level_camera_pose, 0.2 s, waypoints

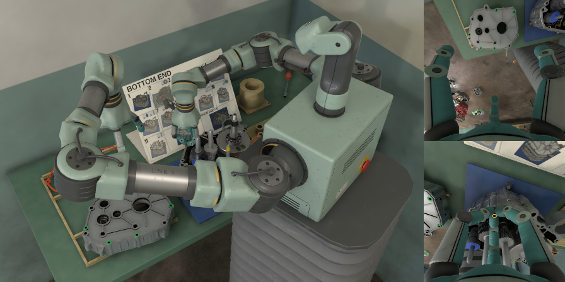R -80 1155 1172, 0 100 0, 94 0 33, 4, tips 0 -9 146, 8 6 146, -11 5 146. L -242 893 891, 0 100 0, 65 0 76, 142, tips 0 82 147, 71 -41 147, -71 -41 147. Base. Camera 1295, 0 70 71, 100 0 0
R480789543500600500594500533004t500500500i500500500m500500500 L440723473500600500565500576142t500500500i500500500m500500500 B500500500

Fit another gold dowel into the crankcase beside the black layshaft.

R480790543500600500585500552000t499508496i487495493m515492492 L439723473
